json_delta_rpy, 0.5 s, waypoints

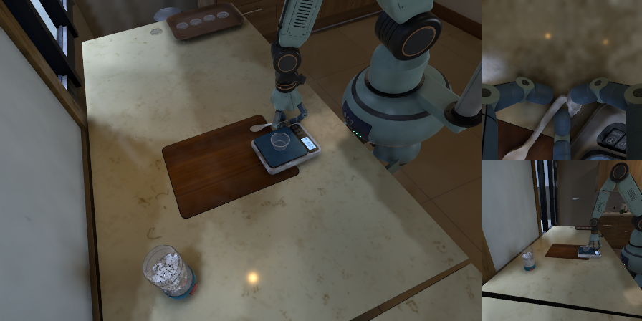R 265 -62 -1, -6 2 -100, 2 100 2, 21, tips 0 -19 132, 16 10 132, -16 10 132. Camera 606 503 659, -17 -58 -79, -92 38 -8

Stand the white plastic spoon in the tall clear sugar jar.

{"arm": {"position": {"x": -0.3, "y": 0.2, "z": -2.3}, "rotation": {"roll": 0.1, "pitch": 0.2, "yaw": 0.0}, "grip": 0.05, "thumb": {"thumb_x": 0.0, "thumb_y": 6.8, "thumb_z": 0.8}, "index": {"index_x": -7.4, "index_y": -4.9, "index_z": 0.1}, "middle": {"middle_x": 4.8, "middle_y": -2.9, "middle_z": 0.9}}}
